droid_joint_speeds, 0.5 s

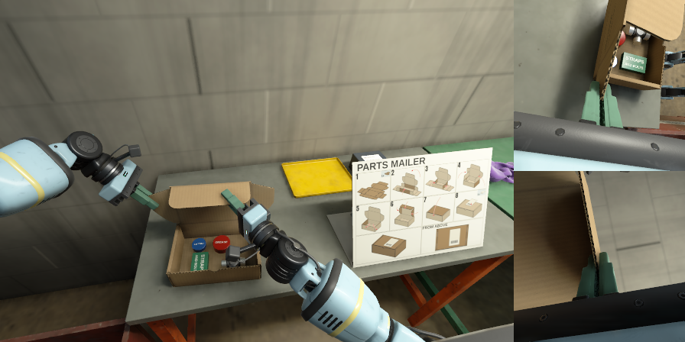R joints 28 16 -41 103 -46 -14 -30, 534 -12 212, 84 52 15, -18 1 98, 3. L joints 92 29 -92 51 123 -75 -80, 589 186 163, -11 -56 -82, -99 9 7, 3. Torso joints 500. Base. Head -10 40. Camera 121 -15 635, 75 -13 -64, -17 -98 0

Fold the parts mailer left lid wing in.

[0.11, 0.13, -0.17, 0.04, -0.02, -0.19, 0.21, 0.87, 0.00, -0.01, 0.00, -0.01, 0.00, 0.00, 0.00, 1.00, 0.001, 0.000, 0.000, 0.000, 0.00, 0.00]
